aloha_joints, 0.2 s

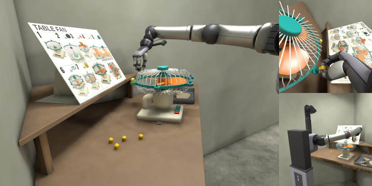R joints 102 47 80 44 -50 -78 -66, 606 -303 972, 0 -1 -100, 51 86 -1, 7, tips 12 30 104, 20 49 105, 5 50 105, -9 36 47. Torso joints 714. Base. Camera 349 541 1096, 30 -92 -27, -95 -30 -4
[1.773, 0.817, 1.388, 0.762, -0.878, -1.361, -1.145, 0.09, 0.012, 0.030, 0.104, 0.020, 0.049, 0.105, 0.005, 0.050, 0.105, -0.009, 0.036, 0.047, 0.714, 0.000, 0.000, 0.000]

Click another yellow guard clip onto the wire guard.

[1.741, 0.834, 1.418, 0.787, -0.900, -1.343, -1.143, 0.00, 0.013, 0.044, 0.099, 0.019, 0.041, 0.102, 0.005, 0.041, 0.101, -0.009, 0.036, 0.047, 0.713, 0.000, 0.000, 0.000]
